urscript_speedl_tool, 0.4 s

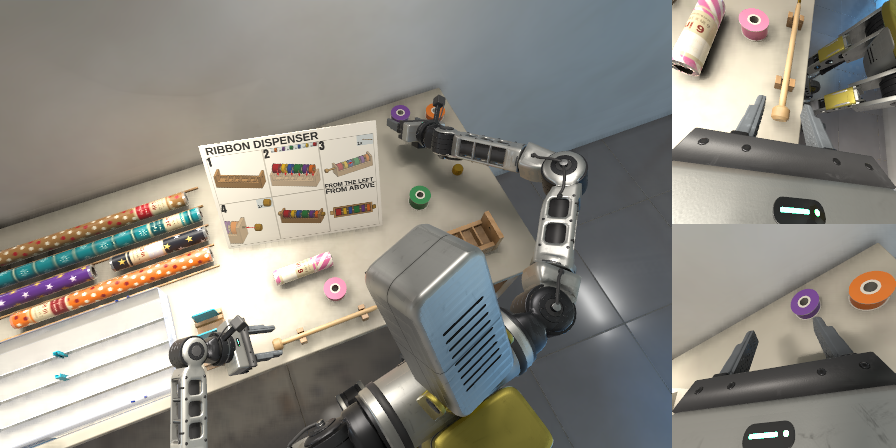R 153 1056 841, -38 56 74, 92 29 25, 78. L -188 1080 236, 69 68 25, 35 0 -94, 50. Base. Camera 1145, -3 90 44, 100 4 0

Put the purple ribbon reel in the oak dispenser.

speedl(in_tool([0.033, 0.065, 0.116, -0.27, 0.20, -0.59]), a=5) # right
rq_move(75) # right
speedl(in_tool([0.000, 0.000, 0.000, 0.00, 0.00, 0.00]), a=5) # left
rq_move(140) # left
set_base([0.000, 0.000, 0.000])
